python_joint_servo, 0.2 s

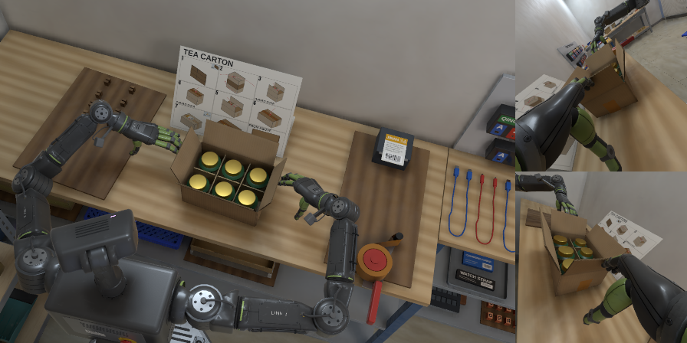R joints 91 86 -83 90 137 -63 -40, 453 -380 147, 5 41 -91, 73 60 32, 96, tips 15 -12 123, 21 105 124, 4 106 125, -12 107 122, -28 105 102. L joints 71 32 -52 77 113 -77 -47, 521 62 126, -6 -35 -94, -4 94 -35, 96, tips 15 37 106, 21 -130 107, 4 -130 108, -13 -131 104, -31 -125 83. Torso joints 306. Base. Camera -348 -345 1582, 52 5 -85, 20 -98 7
right.servo_j([1.588, 1.496, -1.445, 1.573, 2.393, -1.099, -0.706])
right.gripper.move(0.096)
right.move_thumb(0.015, -0.012, 0.123)
right.move_index(0.021, 0.105, 0.124)
right.move_middle(0.004, 0.106, 0.125)
right.move_ring(-0.012, 0.107, 0.122)
right.move_little(-0.028, 0.105, 0.102)
left.servo_j([1.247, 0.556, -0.904, 1.349, 1.965, -1.337, -0.823])
left.gripper.move(0.096)
left.move_thumb(0.015, 0.037, 0.106)
left.move_index(0.021, -0.130, 0.107)
left.move_middle(0.004, -0.130, 0.108)
left.move_ring(-0.013, -0.131, 0.104)
left.move_little(-0.031, -0.125, 0.083)
torso.move(0.306)
base.move(0.000, 0.000, 0.000)

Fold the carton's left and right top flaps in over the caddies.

right.servo_j([1.669, 1.420, -1.411, 1.707, 2.124, -1.114, -0.435])
right.move_index(0.021, 0.106, 0.124)
left.servo_j([1.364, 0.474, -1.000, 1.362, 1.881, -1.337, -0.690])
left.move_ring(-0.013, -0.131, 0.105)
